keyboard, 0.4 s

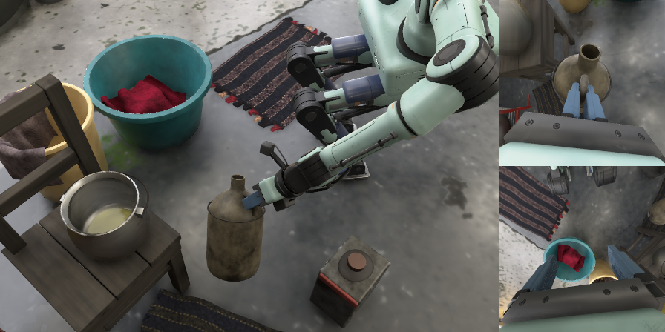R -28 504 1001, 0 100 0, 5 0 -100, 94. L 14 830 522, -57 81 15, 73 41 55, 14. Camera 1218, 1 80 60, 100 -1 0

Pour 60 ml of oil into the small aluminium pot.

L> a1 f48 w86 i12 e10 l5 x14
